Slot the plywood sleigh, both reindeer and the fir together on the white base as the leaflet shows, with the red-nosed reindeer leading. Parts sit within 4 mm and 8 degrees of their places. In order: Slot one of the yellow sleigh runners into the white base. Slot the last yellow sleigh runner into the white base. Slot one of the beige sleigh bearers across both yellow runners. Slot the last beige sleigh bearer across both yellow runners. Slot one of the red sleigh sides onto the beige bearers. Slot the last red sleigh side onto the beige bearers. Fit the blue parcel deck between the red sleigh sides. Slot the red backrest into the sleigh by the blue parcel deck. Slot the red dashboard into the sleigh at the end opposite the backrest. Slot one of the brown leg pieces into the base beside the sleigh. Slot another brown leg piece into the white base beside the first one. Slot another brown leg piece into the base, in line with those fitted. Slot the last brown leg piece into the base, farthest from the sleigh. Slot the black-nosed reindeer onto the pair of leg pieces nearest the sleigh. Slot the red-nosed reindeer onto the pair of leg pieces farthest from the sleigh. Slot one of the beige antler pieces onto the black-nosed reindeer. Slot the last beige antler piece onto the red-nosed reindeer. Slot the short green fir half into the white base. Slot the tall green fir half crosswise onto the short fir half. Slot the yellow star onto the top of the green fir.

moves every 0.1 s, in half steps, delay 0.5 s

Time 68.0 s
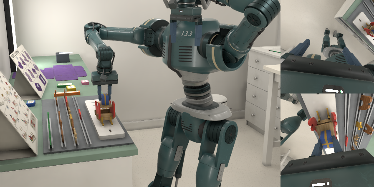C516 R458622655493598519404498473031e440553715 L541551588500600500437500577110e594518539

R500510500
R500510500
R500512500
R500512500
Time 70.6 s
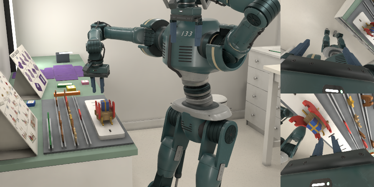C516 R448616666503599516403499525023e446554730 L541551588500600500437500577110e594518539

R436518572499594506500
R438518570499592506500
R436520572501594506500
R436522572503592506500e519508514 Le500498500
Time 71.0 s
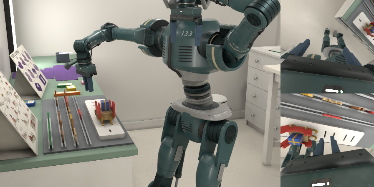C516 R436619682510599508442499582022e457557746 L541551588500600500437500577110e594518539

R436522572505592506500
R435524574505594508500
R437528576505592506500
R439530574505590506500
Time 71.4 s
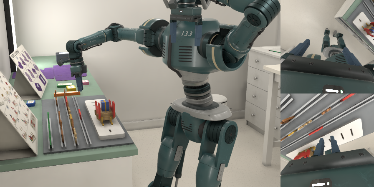C516 R422623698508600499509500600022e466558754 L541551588500600500437500577110e594518539

R449534561506576503500
R464536542504552502500
R480526522502528502500
hold
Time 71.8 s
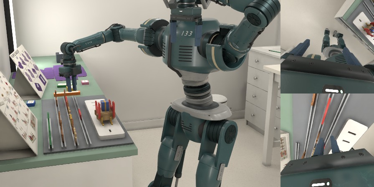C516 R408628714503600498571500570022e469559756 L541551588500600500437500577110e594518539

hold
hold
R500500498500500500500
hold
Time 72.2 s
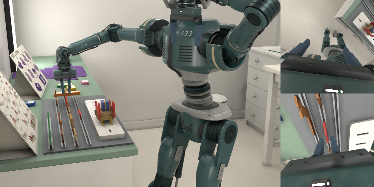C516 R399635726500600500596500528022e466559754 L541551588500600500437500577110e594518539

R500500500
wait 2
R500512500
R500530498
R500536498
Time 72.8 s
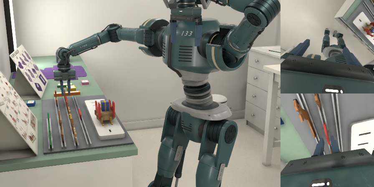C516 R398636726500600500597500526022e465559754 L541551588500600500437500577110e594518539

R500534500
R500522500
hold
hold
R500500500500500500478
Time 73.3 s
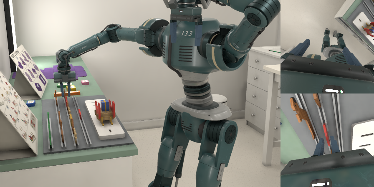C516 R398640726500600500596500526022e464559753 L541551588500600500437500577110e594518539

hold
hold
hold
hold
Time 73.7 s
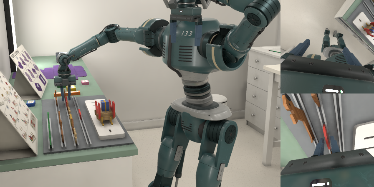C516 R398644726500600500596500526022e463559751 L541551588500600500437500577110e594518539

hold
R500478500
R502456498500498500500
R511448487500492500500
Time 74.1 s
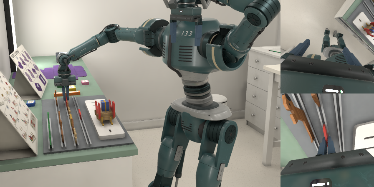C516 R398644726500600500596500526005e463559751 L541551588500600500437500577110e594518539

R524450472500484500500
R539452446500472500500
R555456425500460498500e515504509
R564460414500454498500e509506505
R568462411500452500500e502502500
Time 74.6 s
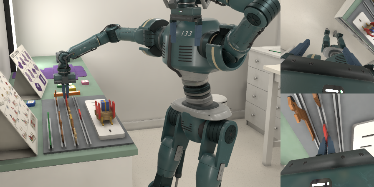C516 R398639726500600500596500527005e464559753 L541551588500600500437500577110e594518539

R568466411500452500500e495500492
R566468412500452498500
R568470409498450498500
R568470409500450498500
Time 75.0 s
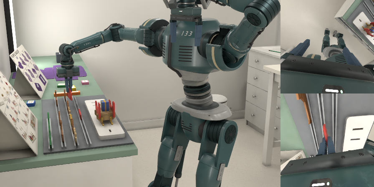C516 R407629715500600500589500545005e468559756 L541551588500600500437500577110e594518539

R568472411500452498500
R568472409500452498500
R568474409500452498500
R568476409500450498500
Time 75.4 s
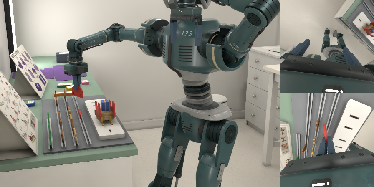C516 R421621696499600501568500574005e467559755 L541551589500600500437500577110e594518539

R568478411498452498500e449472426
R568480409498452498500
R564482414498452500500
R561490420500456500500
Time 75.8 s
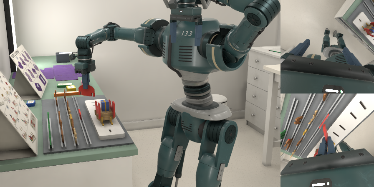C516 R436614676500600500536500593005e459557748 L541551588500600500437500577110e594518539

R547504439500468500500
R529514461500480498500
R512512483498490498500
hold
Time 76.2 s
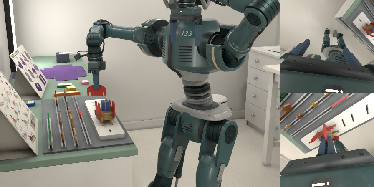C516 R450609656500600500500500600005e447551731 L541551588500600500437500577110e594518539

hold
hold
hold
hold
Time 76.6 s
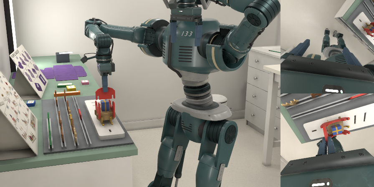C516 R461610643500600501475499597005e441549715 L541551588500600500437500577110e594518539

hold
R500502500
R500506500
R500510500
R500512500498500500500
R500512500
R500512500
